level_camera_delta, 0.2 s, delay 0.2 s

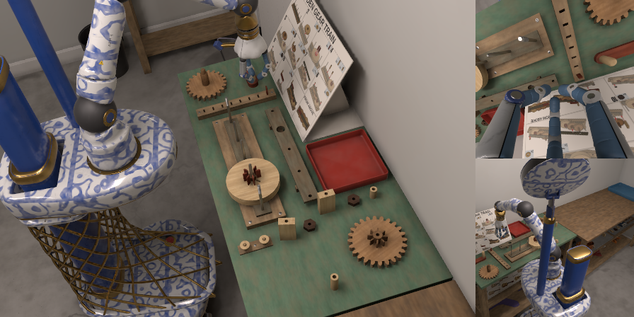R -94 1086 1256, 0 100 -1, 58 1 81, 15, tips 0 -15 147, 13 8 147, -13 8 147. Base. Camera 2092, -10 75 65, 99 13 0

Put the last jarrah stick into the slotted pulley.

R524543573501517499499t500500500i500500500m500500500
